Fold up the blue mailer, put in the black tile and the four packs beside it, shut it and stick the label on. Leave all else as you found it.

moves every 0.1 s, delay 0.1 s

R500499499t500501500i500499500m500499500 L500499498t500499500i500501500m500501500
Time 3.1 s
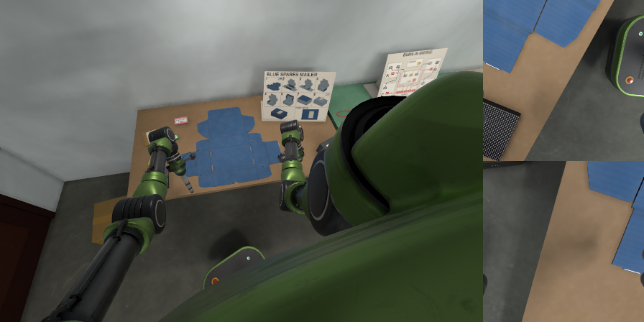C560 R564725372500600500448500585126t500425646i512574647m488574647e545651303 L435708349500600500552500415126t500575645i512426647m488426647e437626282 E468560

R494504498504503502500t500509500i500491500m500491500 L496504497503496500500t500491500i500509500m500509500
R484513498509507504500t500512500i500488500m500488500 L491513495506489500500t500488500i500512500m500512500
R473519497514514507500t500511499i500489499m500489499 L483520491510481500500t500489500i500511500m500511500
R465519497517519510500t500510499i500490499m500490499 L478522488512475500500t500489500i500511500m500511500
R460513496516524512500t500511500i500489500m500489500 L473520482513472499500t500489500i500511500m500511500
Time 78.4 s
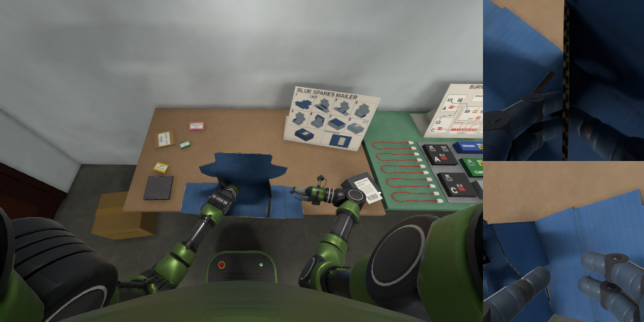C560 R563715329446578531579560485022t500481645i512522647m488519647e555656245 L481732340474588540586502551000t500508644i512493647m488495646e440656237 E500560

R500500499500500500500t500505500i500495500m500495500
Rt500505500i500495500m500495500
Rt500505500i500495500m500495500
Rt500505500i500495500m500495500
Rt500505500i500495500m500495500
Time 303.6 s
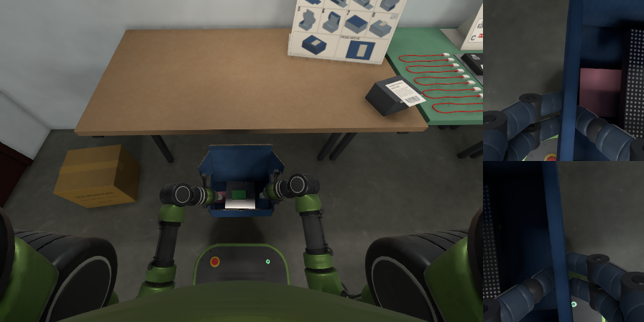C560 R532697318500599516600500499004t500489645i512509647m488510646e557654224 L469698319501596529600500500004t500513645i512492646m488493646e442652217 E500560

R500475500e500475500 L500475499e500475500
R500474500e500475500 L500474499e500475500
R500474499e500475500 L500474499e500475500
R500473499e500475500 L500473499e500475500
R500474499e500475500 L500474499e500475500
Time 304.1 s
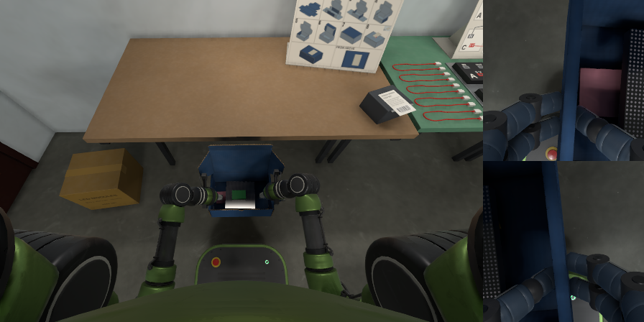C560 R532697318500599516600500499004t500489645i512509647m488510646e557654224 L469698319501596529600500500004t500513645i512492646m488493646e442652217 E500560

R500474499e500475500 L500474500e500475500
R500475499e500475500 L500474500e500475500
R500475499e500475500 L500474500e500475500
R500475500e500475500 L500475499e500475499
R500477500e500475500 L500477499e500475499
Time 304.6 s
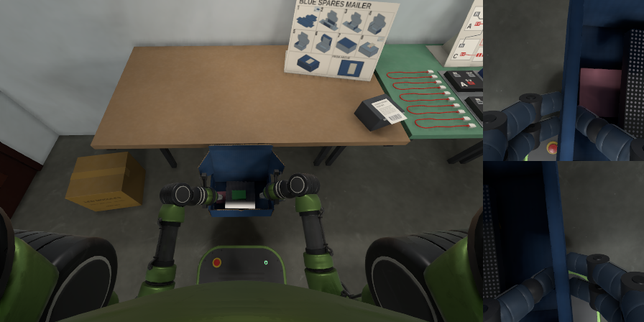C560 R532697318500599516600500499004t500489645i512509647m488509646e557654224 L469698319501596529600500500004t500513645i512492646m488493646e442652217 E500560

R500480500e500475499 L500480499e500475499
R500483499e500479499 L500484499e500479499
R500487499e500485499 L500488499e500485499
R500492499e500492499 L500492499e500492500
hold
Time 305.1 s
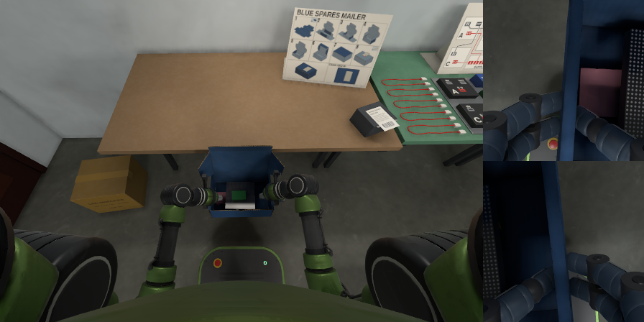C560 R532699318500599516600500499004t500489645i512509647m488510646e557654224 L469700319501596529600500500004t500513645i512492646m488493646e442652217 E500560

hold
R500498499
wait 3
R500497499 L501497499
R500493499e500495500 L501493499e500495500
R500488499e500489500 L500488499e500489500
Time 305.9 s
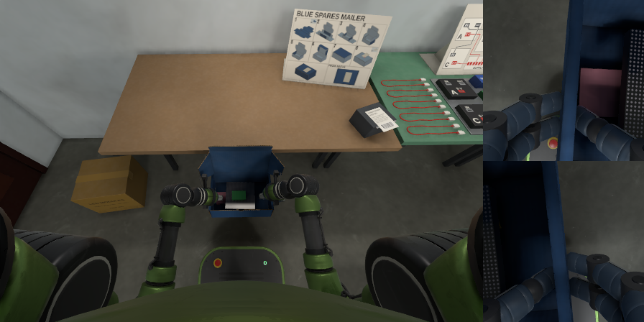C560 R532699318500599516600500499004t500489645i512509647m488510646e557654224 L469699319501596529600500500004t500513645i512492646m488493646e442652217 E500560

R500483500e500483500 L500482499e500483500
R500478500e500479500 L500478499e500479500
R500473499e500477500 L500473499e500476500
R500468499e500475500 L500469499e500475500
R500469499e500475500 L500469499e500475500
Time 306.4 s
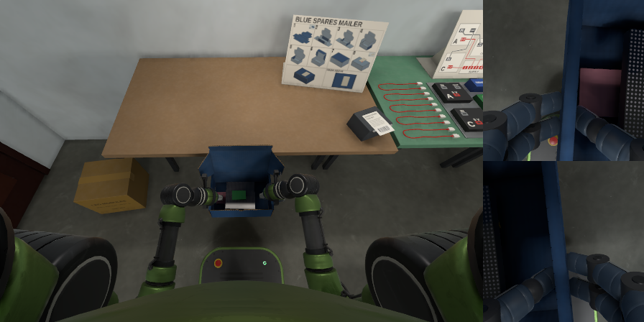C560 R532698318500599516600500499004t500489645i512509647m488510646e557654224 L469699319501596529600500500004t500513645i512492646m488493646e442652217 E500560

R500472499e500475500 L500471499e500475500
R500474499e500475500 L500473499e500475500
R500474500e500475500 L500474500e500475500
R500475500e500475500 L500475500e500475500
R500474500e500475500 L500474499e500475500
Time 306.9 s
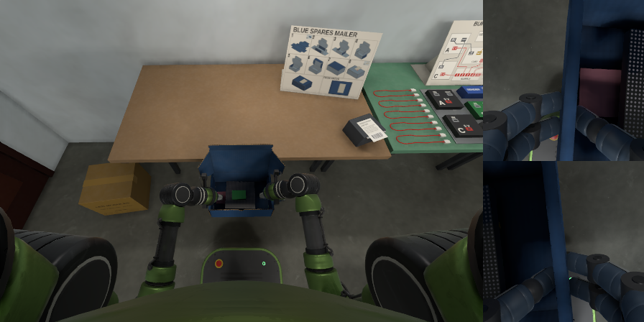C560 R532697318500599516600500499004t500489645i512509647m488510646e557654224 L469697319501596529600500500004t500513645i512492646m488493646e442652217 E500560

R500475499e500475500 L500475499i500519490m500516493e500475499
R500473499e500475500 L500473499e500475500
R500474499e500475500 L500474499e500475500
R500473499e500475500 L500473499e500475500
R500474499e500475500 L500474499e500475500
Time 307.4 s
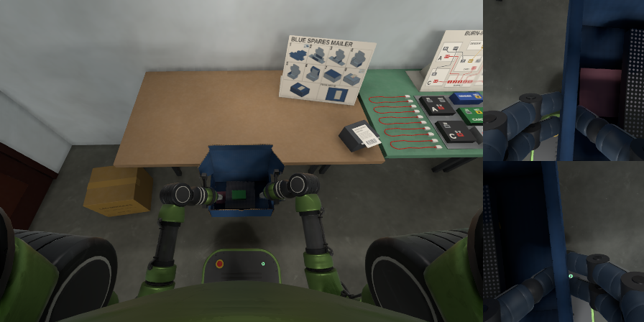C560 R532697318500599516600500499004t500489645i512509647m488510646e557654224 L469697319501596529600500500004t500513645i512492646m488493646e442652217 E500560

R500475499e500475500 L500475499e500475500
R500475499e500475500 L500475499e500475500
R500475499e500475500 L500475499e500475500
R500474499e500475500 L500474499e500475500
R500475499e500475500 L500474499e500475500
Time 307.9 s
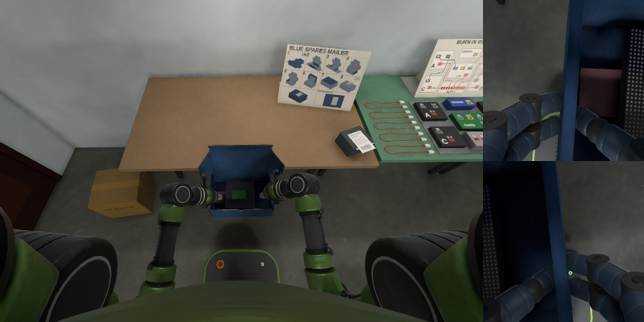C560 R532697318500599516600500499004t500489645i512509647m488510646e557654224 L469698319501596529600500500004t500513645i512492646m488493646e442652217 E500560

R500475499e500475500 L500475499e500475500
R500474499e500475500 L500474499e500475500
R500474499i500479488m500483492e500475500 L500474499e500475500
R500473499e500475500 L500473499e500475500
R500475499e500475500 L500475499e500475500
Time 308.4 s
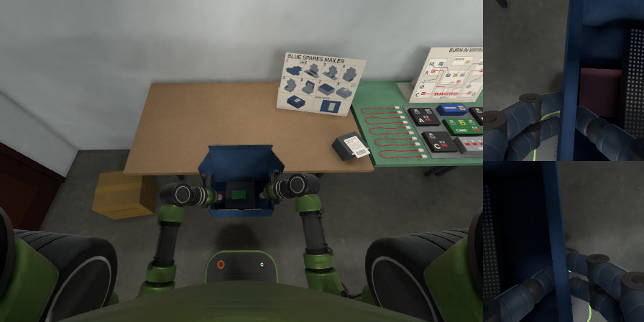C560 R532697318500599516600500499004t500489645i512509647m488510646e557654224 L469698319501596529600500500004t500513645i512492646m488493646e442652217 E500560

R500475499e500475500 L500475499e500475500
R500477499e500475500 L500477499e500475499
R500481499e500475499 L500480499e500475499
R500486499e500481499 L500486499e500481499
R500492499 L500492499
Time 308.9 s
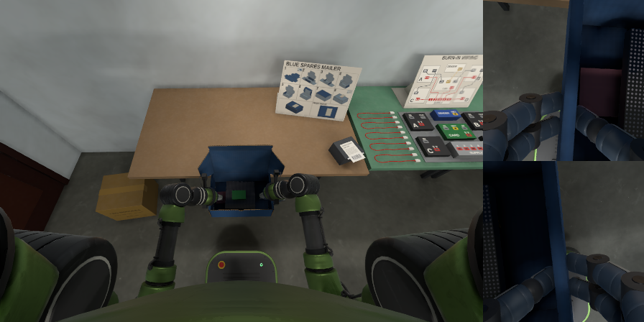C560 R532698318500599516600500499004t500489645i512509646m488509646e557654224 L469698319501596529600500500004t500513645i512492646m488493646e442652217 E500560

hold
hold
hold
hold
B503501500
B511502500
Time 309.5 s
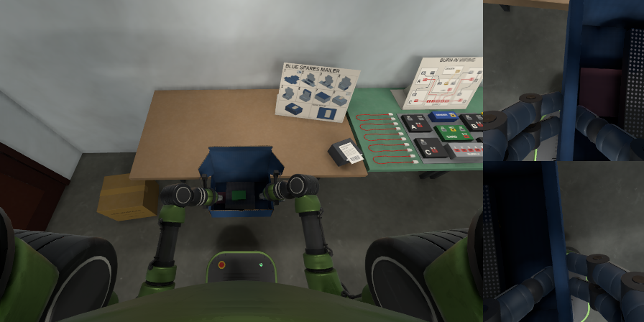C560 R532699318500599516600500499004t500489645i512509646m488509646e557654224 L469699319501596529600500500004t500513645i512492646m488493646e442652217 E500560

B521503500
L500500502 B530505501
B538507501
B546509500
B553509500
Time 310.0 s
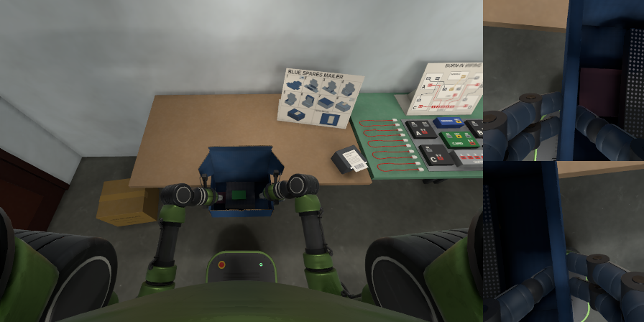C560 R532699319500599517600500499004t500489645i512509646m488510646e557654222 L468699319500596529600500500004t500513645i512492646m488493646e442652216 E500560

B558510501
B560511501
B562511501
B562511501
B561511501
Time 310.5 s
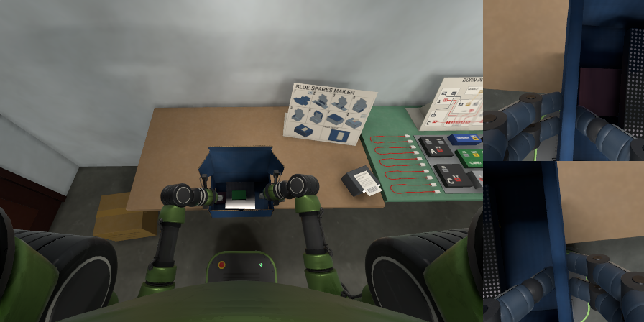C560 R532699318500599516600500499004t500489645i512509646m488510646e558654220 L469699319501596529600500500004t500513645i512492646m488493646e443652214 E500560

B557511501
B553510501
B547508501
B540507500
B531505500
